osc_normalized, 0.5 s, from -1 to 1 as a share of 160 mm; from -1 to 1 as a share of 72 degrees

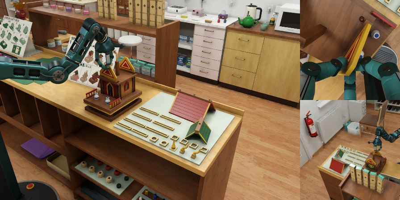R 408 473 1105, -4 7 -100, -14 -99 -6, 4, tips 0 -13 153, 8 5 150, -7 4 151. Base. Camera 1158 -552 1627, -38 78 -50, 90 44 2

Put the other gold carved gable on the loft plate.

[-0.024, 0.004, -0.053, -0.012, -0.042, 0.000, 1.00, 0.000, 0.000, 0.000, 0.000, 0.000, 0.000, 0.000, 0.000, 0.000, 0.000, 0.000, 0.000]
